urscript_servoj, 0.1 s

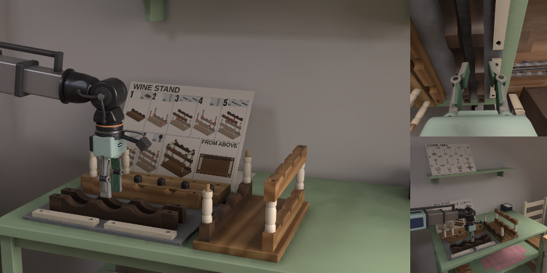R joints -7 82 84 79 0 -82 8, 664 70 886, 0 0 -100, -2 -100 0, 37. Torso joints 707. Camera 1332 -1122 1336, -33 92 -23, 94 34 1
servoj([-0.1136, 1.4378, 0.084, 0.079, -0.0020, -1.4341, 0.1379])
rq_move(157)
set_torso([0.707])

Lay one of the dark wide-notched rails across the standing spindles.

servoj([-0.1121, 1.4237, 0.085, 0.080, -0.0019, -1.4213, 0.1379])
